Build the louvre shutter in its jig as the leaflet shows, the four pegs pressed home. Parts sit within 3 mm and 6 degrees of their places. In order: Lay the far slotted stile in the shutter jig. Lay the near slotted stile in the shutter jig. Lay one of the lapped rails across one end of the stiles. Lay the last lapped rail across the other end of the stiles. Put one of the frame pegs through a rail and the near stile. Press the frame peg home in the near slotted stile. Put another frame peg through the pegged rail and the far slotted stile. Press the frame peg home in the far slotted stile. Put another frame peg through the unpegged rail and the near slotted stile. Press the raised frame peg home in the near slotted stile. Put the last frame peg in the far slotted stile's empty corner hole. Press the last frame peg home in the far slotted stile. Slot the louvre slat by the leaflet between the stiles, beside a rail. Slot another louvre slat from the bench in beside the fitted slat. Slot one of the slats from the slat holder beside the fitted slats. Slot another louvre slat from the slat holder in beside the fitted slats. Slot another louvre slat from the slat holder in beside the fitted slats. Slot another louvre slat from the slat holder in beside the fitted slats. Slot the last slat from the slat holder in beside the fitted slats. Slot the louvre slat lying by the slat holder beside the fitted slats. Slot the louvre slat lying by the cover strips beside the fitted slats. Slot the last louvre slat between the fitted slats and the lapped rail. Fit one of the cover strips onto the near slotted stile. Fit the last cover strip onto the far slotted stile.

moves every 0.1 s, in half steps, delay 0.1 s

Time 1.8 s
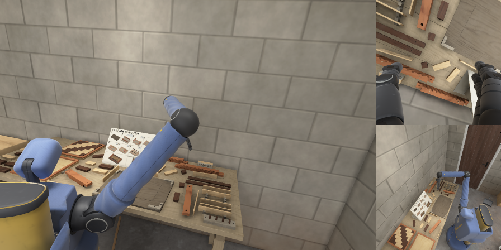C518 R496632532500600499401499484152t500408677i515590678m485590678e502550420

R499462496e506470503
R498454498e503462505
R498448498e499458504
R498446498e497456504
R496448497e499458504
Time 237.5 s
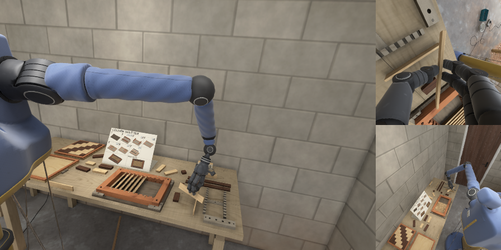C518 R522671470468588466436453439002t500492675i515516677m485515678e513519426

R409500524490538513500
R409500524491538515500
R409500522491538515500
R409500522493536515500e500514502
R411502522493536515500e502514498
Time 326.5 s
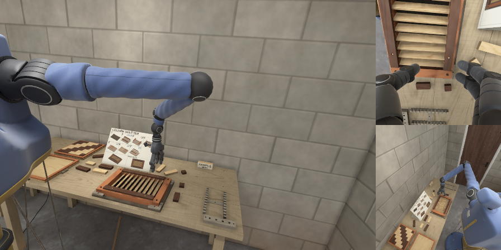C518 R467656506501600500520500598080t500448676i515551678m485551678e512508426

R587478449500500502500
R585484449
R583490449
R569494461500500500500
R550496470
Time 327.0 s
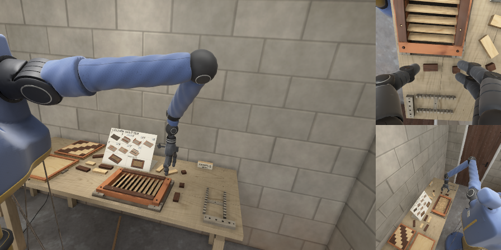C518 R490653493499600499520501598080t500448676i515551678m485551678e511493414

R525496484
hold
hold
hold
R498498498
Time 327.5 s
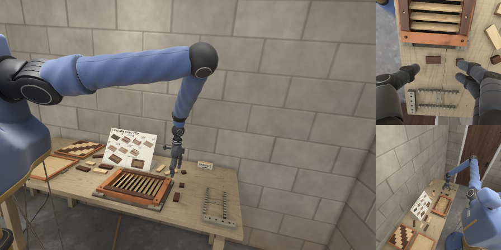C518 R495652491499600499520501598080t500448676i515551678m485551678e511491412

hold
hold
hold
hold
hold
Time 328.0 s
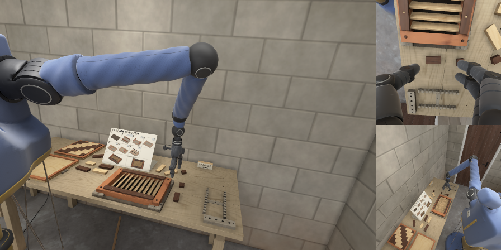C518 R495653491499600499520501598080t500448676i515551678m485551678e511491412

hold
hold
hold
hold
hold
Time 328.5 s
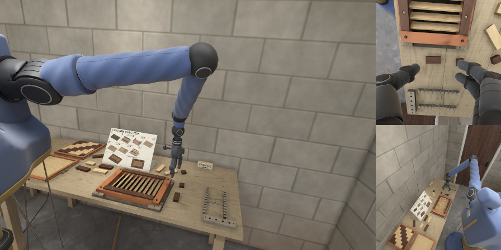C518 R495653491499600499520501598080t500448676i515551678m485551678e511491412

done
